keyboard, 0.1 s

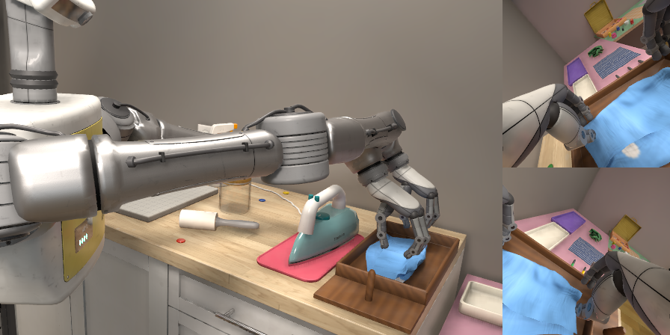R 332 380 868, 2 100 -1, 82 -2 -57, 38, tips 14 23 134, 24 78 136, 6 77 135, -11 78 131. L 430 397 1043, 1 100 -1, -86 2 51, 16, tips 16 -34 134, 25 -67 135, 7 -67 135, -11 -67 131. Base. Camera 471, 1 25 97, 100 -5 0

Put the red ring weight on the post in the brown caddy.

L> d1 r1 s1
